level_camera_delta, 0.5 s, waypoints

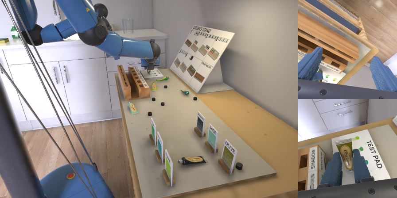R -12 319 1098, -10 56 82, 99 0 12, 24. L -204 246 1072, 16 99 7, -56 3 83, 94. Base. Camera 387, -1 43 90, 100 3 0

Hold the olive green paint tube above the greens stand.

R500495500500500500497 L500500500499500501500 B500500500
